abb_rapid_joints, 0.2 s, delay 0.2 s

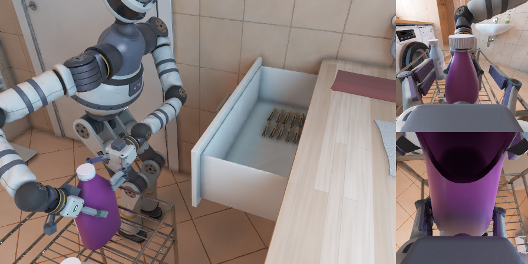R joints 122 114 62 94 -57 -81 -112, 199 -457 15, 6 62 -78, 100 -10 0, 82. L joints 63 -22 90 73 -144 -8 3, 202 -416 99, -5 -100 -7, -100 5 -1, 110. Torso joints 366. Camera 742 -917 739, -32 75 -58, 92 40 0
T_ROB_R: MoveAbsJ [122.0,113.9,62.2,94.5,-57.0,-81.2,-112.2], vmax, fine, tool0;
T_ROB_R: g_MoveTo 81.6;
T_ROB_L: MoveAbsJ [63.5,-22.2,90.2,73.1,-143.8,-8.1,2.5], vmax, fine, tool0;
T_ROB_L: g_MoveTo 110.0;
Set_torso [365.6];

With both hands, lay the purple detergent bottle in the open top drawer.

T_ROB_R: MoveAbsJ [121.9,114.0,61.7,94.8,-57.2,-80.5,-112.1], vmax, fine, tool0;
T_ROB_R: g_MoveTo 71.9;
T_ROB_L: MoveAbsJ [64.1,-22.2,89.7,72.8,-143.2,-7.6,2.7], vmax, fine, tool0;
T_ROB_L: g_MoveTo 53.5;
